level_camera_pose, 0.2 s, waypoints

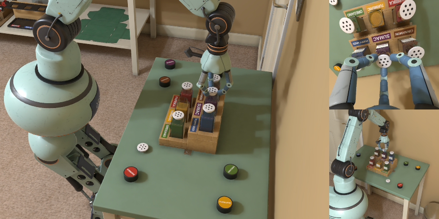R 154 779 960, 0 100 0, 82 0 57, 32, tips 0 -25 146, 21 12 146, -21 11 146. Base. Camera 954, 0 67 74, 100 0 0
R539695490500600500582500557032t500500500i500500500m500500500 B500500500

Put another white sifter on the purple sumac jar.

R539696490500600500582500557017t500505498i494496497m506496497
